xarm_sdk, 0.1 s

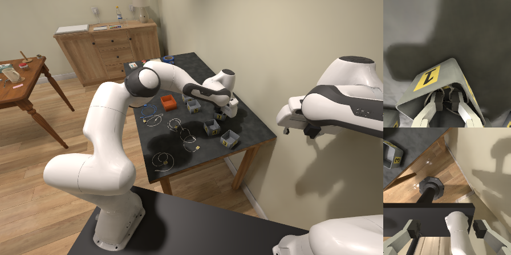R 394 -284 259, 0 0 -100, 0 -100 0, 80. L 702 19 32, 0 0 -100, -64 -77 0, 13. Camera -87 19 714, 66 16 -73, 24 -97 0
right.set_servo_cartesian([394.4, -283.6, 259.1, 180.0, 0.0, 0.0])
right.set_gripper_position(850)
left.set_servo_cartesian([701.8, 19.0, 31.7, -179.9, 0.0, -39.7])
left.set_gripper_position(138)

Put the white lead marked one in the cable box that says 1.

right.set_servo_cartesian([394.4, -283.7, 259.1, 180.0, 0.0, 0.0])
left.set_servo_cartesian([701.8, 18.9, 31.6, -179.9, 0.0, -39.6])
